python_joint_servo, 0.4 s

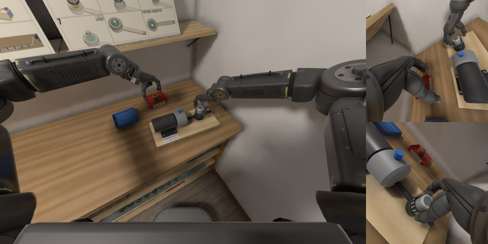R joints 104 31 -124 91 83 -31 31, 596 -92 89, -1 -2 -100, 81 59 -2, 57, tips 13 5 105, 20 74 106, 5 74 106, -8 33 54, -18 33 49. L joints 107 45 -106 95 95 -48 11, 585 140 200, 0 0 -100, -77 64 0, 70, tips 13 2 105, 20 -81 105, 6 -80 105, -8 -34 56, -17 -33 50. Torso joints 730. Base. Head 0 50. Camera 131 0 545, 64 0 -77, 0 -100 0
right.servo_j([1.818, 0.546, -2.164, 1.582, 1.450, -0.541, 0.538])
right.gripper.move(0.057)
right.move_thumb(0.013, 0.005, 0.105)
right.move_index(0.020, 0.074, 0.106)
right.move_middle(0.005, 0.074, 0.106)
right.move_ring(-0.008, 0.033, 0.054)
right.move_little(-0.018, 0.033, 0.049)
left.servo_j([1.862, 0.791, -1.856, 1.664, 1.653, -0.835, 0.187])
left.gripper.move(0.070)
left.move_thumb(0.013, 0.002, 0.105)
left.move_index(0.020, -0.081, 0.105)
left.move_middle(0.006, -0.080, 0.105)
left.move_ring(-0.008, -0.034, 0.056)
left.move_little(-0.017, -0.033, 0.050)
torso.move(0.730)
base.move(0.000, 0.000, 0.000)
head.move(-0.001, 0.879)

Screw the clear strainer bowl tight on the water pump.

right.servo_j([1.513, 0.511, -1.710, 1.145, 2.141, -1.014, -1.063])
right.gripper.move(0.056)
right.move_ring(-0.008, 0.034, 0.056)
right.move_little(-0.017, 0.033, 0.050)
left.servo_j([1.862, 0.792, -1.856, 1.664, 1.654, -0.835, 0.186])
left.move_index(0.020, -0.080, 0.105)
left.move_ring(-0.008, -0.034, 0.055)
